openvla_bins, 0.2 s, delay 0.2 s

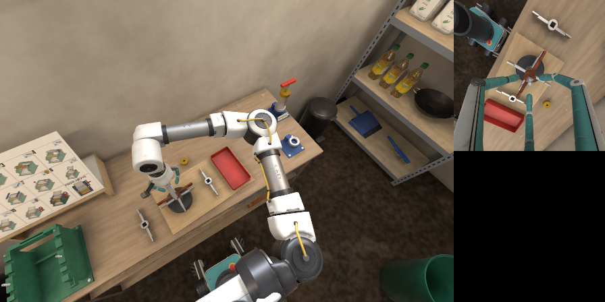R -222 155 843, 1 48 88, -57 -72 40, 51, tips 0 -32 199, 28 16 199, -28 16 200. Camera 1001, 0 -47 -88

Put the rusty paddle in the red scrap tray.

129 134 139 128 128 128 75 128 128 128 128 128 128 128 128 128
